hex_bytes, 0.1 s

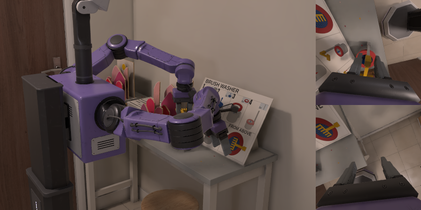R 239 652 1438, 32 94 12, 37 0 -93, 72. L 112 626 1702, 0 100 6, -99 0 -11, 36. Base. Camera 1595, 0 32 95, 100 0 0

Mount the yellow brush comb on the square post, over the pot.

8008008008008008003AE8057FD7A88008008009E3800800800
